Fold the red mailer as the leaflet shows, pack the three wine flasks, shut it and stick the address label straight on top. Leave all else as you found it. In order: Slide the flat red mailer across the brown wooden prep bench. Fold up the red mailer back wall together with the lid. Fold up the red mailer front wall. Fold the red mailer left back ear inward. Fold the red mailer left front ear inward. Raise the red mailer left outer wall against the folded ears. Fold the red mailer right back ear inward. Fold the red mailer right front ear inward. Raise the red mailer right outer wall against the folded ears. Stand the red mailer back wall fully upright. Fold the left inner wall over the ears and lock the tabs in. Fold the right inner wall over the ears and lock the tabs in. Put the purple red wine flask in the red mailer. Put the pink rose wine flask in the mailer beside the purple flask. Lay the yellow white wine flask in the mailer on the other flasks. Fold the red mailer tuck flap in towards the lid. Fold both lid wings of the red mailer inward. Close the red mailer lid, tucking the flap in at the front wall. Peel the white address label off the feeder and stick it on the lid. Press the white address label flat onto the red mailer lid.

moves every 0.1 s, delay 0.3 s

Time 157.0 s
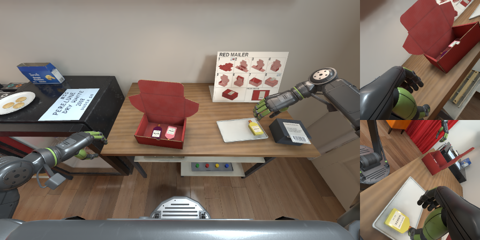C550 R602613345499599514401501486053t515513625i521581626m504581625r488581622l472583610e621566273 L418615308511596526462528412040t514480624i521425625m504425625r487425622l472423609e390605207 E500550

hold
R499499500
hold
R499499500
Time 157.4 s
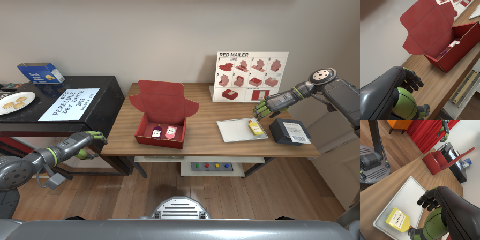C550 R602613346500599514401502486053t515513625i521581626m504581625r488581622l472583610e621566273 L418615308511596526462528412040t514480624i521425625m504425625r487425622l472423609e390605207 E500550

R499499500
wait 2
R500516500500497500500t500498500i500502500m500502500r500502500l500502500
R500531500500495500500
R500531499500496500500
R500523499500497500500
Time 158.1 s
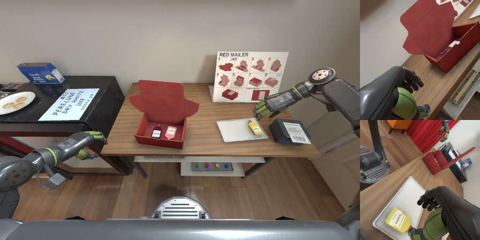C550 R602616346500599514401502484054t515512625i521582626m504582625r488582622l472584610e621567274 L418615308511596526462528412040t514480624i521425625m504425625r487425622l472423609e390605207 E500550

R500518500
R499516500
R499515499
R500515499
